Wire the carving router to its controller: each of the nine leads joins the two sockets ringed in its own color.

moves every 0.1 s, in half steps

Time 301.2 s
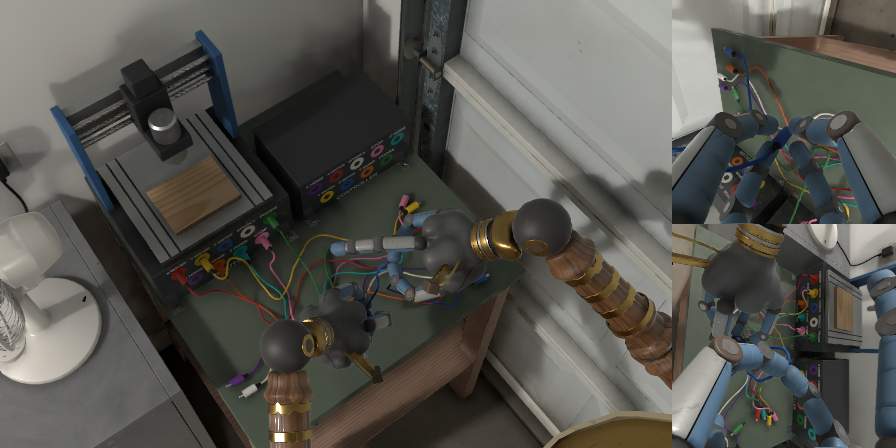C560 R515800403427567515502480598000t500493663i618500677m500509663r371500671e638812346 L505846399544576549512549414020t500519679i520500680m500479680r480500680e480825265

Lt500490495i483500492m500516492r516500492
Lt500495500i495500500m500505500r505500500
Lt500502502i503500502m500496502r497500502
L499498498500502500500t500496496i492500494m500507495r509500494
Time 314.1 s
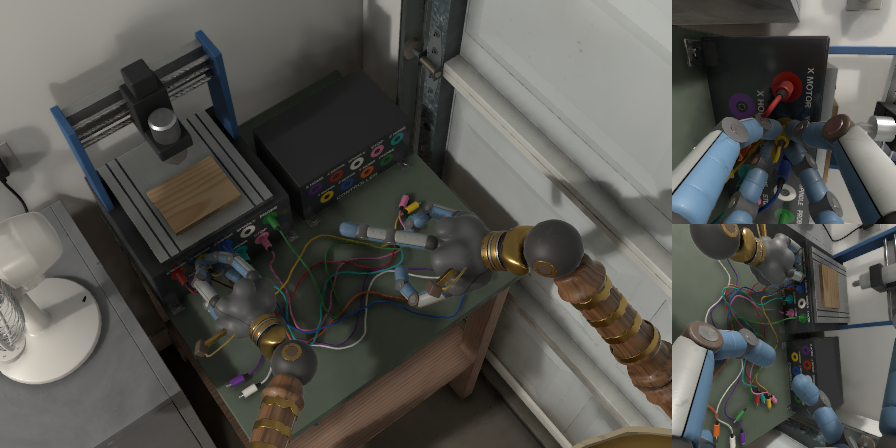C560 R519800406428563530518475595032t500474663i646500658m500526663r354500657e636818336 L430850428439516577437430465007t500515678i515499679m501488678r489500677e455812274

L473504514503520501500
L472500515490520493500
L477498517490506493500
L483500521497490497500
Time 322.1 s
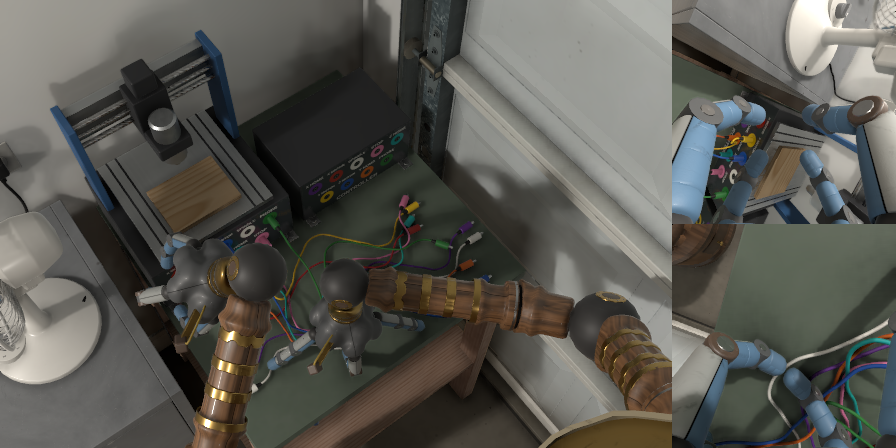C560 R495874395499600499474500596003t500490663i644500660m500512663r354500657e598801374 L425807396441576529423459451061t500541679i541500679m500460678r460500678e446800285

Rt500505500m500495500
Rt500504500m500495500
Rt500505501m500495501
Rt500502498m500497497
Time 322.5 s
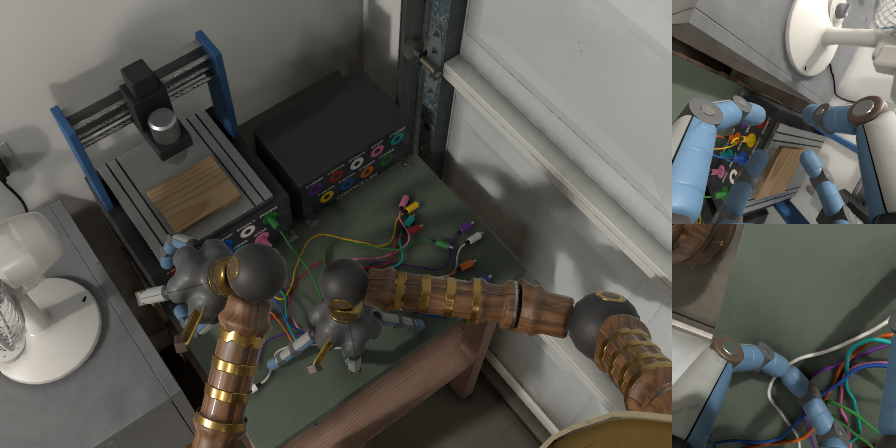C560 R495873395499600500474500596000t500494664i644500660m500510664r354500657e598801374 L425807396441576529423459451061t500541679i541500679m500460678r460500678e446800285

Rt500506495i499500501m500491493r504500503
Rt500509492i495500504m500486489r507500506
Ri491500507m500485490r508500506
Ri491500507r508500506
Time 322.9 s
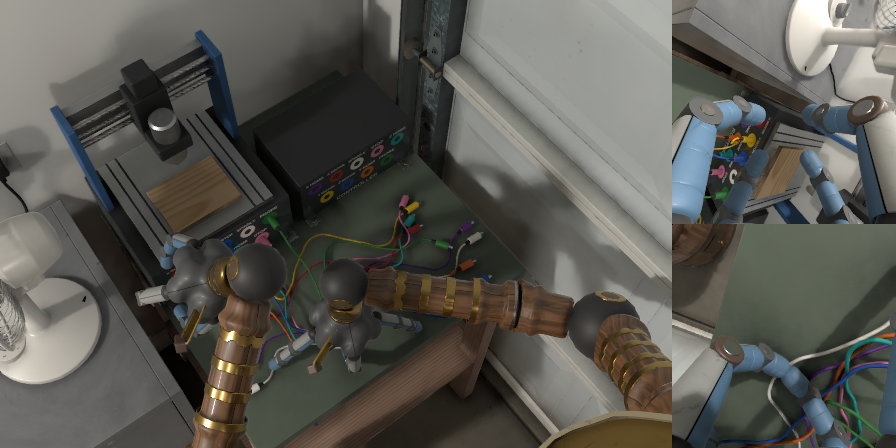C560 R495874395499600500474500596000t500494664i640500663m500509664r360500663e598801374 L425807397441576529423459452061t500541679i541500679m500460678r460500678e446800285

Ri492500506r508500506
Ri492500506m500486489r508500506
hold
R501500497i492500506r508500506
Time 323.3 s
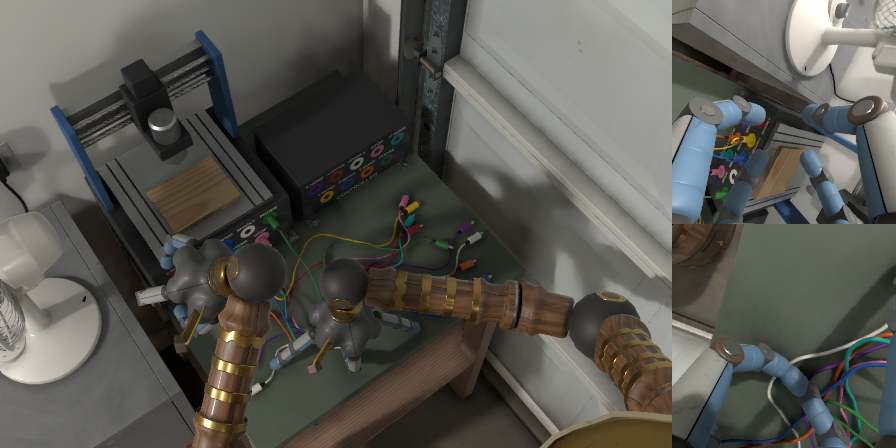C560 R495873395499600500474500596000t500494664i638500664m500509664r362500664e598801374 L425807396441576529423459451061t500541679i541500679m500460678r460500678e446800285

R501480497
R503456501r508500505
R505436507502502504500i494500504r508500505
R507424512501502508500r508500505e517480519
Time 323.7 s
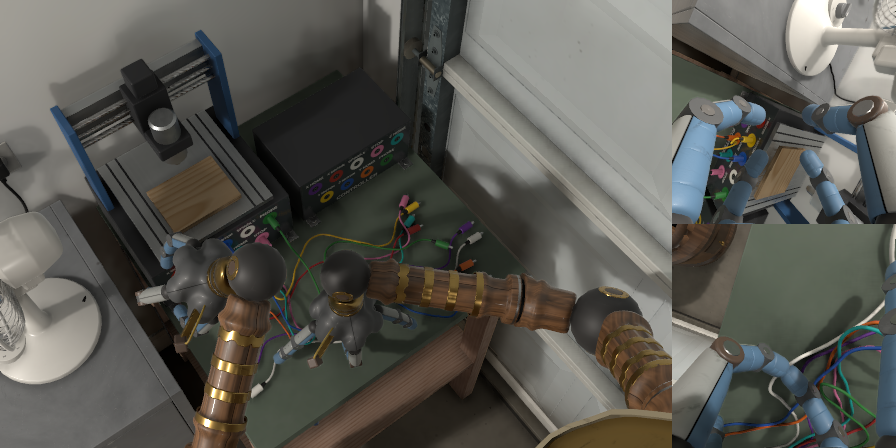C560 R496865396498600500474499597000t500494664i631500670m500509664r372500671e599800375 L425807397441576529423459452061t500541679i541500679m500460678r460500678e446800285

R514416522502504514500i497500502r508500505e535482515
R521412532503504523500i497500502r505500503e552492503
R528414538503506531500r502500501e570506485
R530418544504508538500e578516470
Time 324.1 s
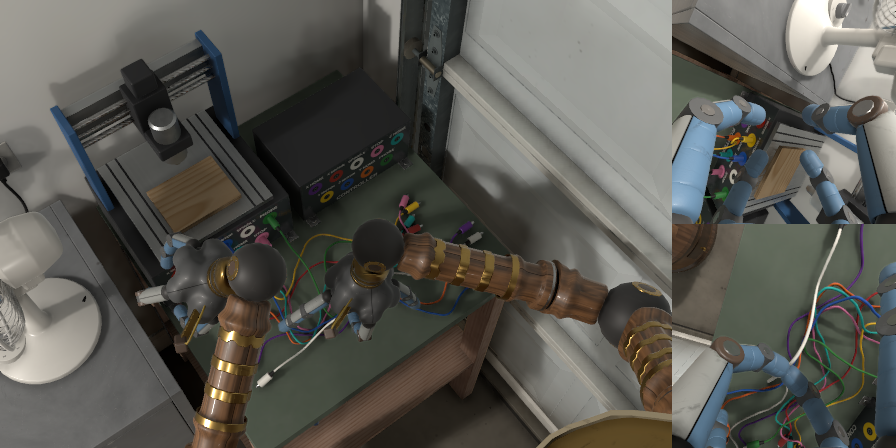C560 R499847403481598503478493597000t500494664i627500672m500509664r379500675e612798375 L425807397441576529423459452061t500541679i541500679m500460678r460500678e446800285

R532422547503510542500e577522457
R531426545506510543500r501500500e568526450
R526434539506508539500e554528450
R520442531505506535500r502500501e537526455 L503500497501498497500
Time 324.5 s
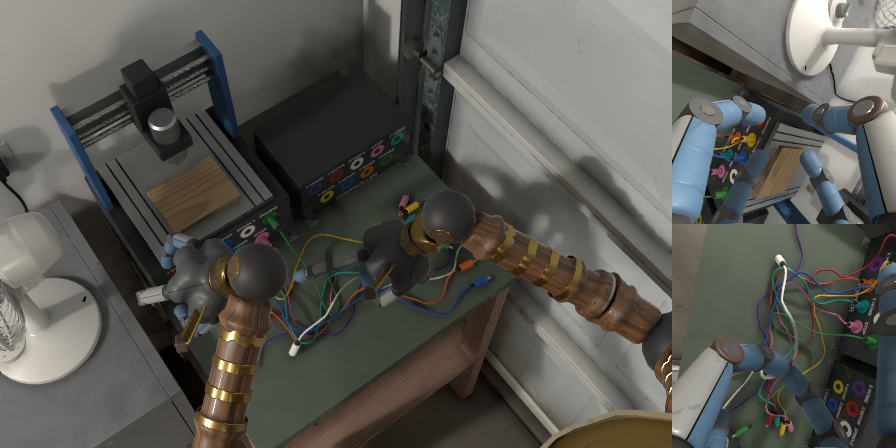C560 R505830413453588509488484598000t500494664i626500673m500509664r380500675e627804365 L426807397441576529423459452061t500541679i541500679m500460678r460500678e446800285

R513454520503506527500r503500501 L520508500505488481500
R507464510503504521500 L541518504510478463500
R504472505503504516500 L550522504513472455500
R502476499502504514500r502500501 L552522503514470452500
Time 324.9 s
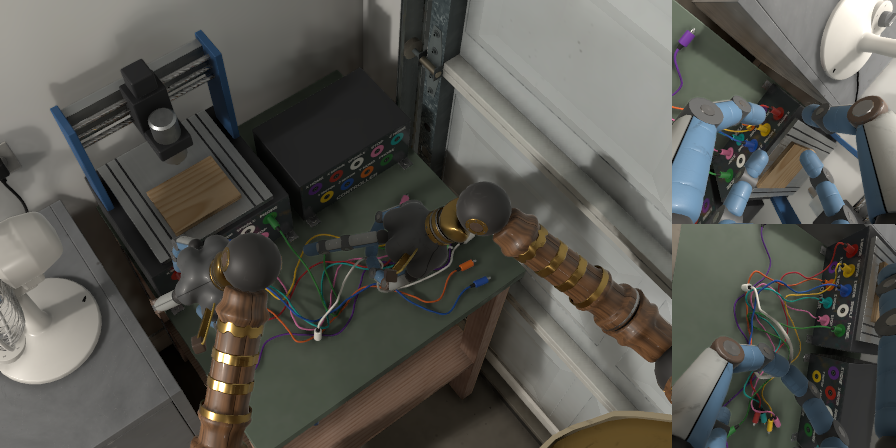C560 R507822417439578512495480598000t500494664i626500673m500509664r383500677e631808357 L433811398456586527424480438061t500541679i541500679m500460678r460500678e451801288

R500478496502504514500 L551522502514472452500
R500478496502502514500 L549522502512472453500
R501474497501502513500 L549524502512472453500
R501474497503502512500 L549524502512472453500
